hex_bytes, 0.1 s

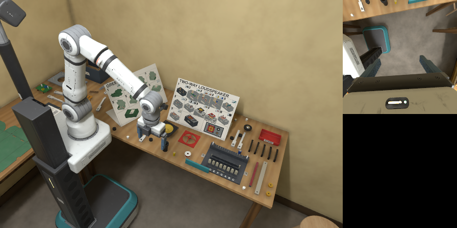R -46 834 719, 0 100 0, 86 0 -52, 110. Base. Camera 2012, 3 68 73, 100 -5 0

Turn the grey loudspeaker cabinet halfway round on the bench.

88C7DC801800800800000800800800
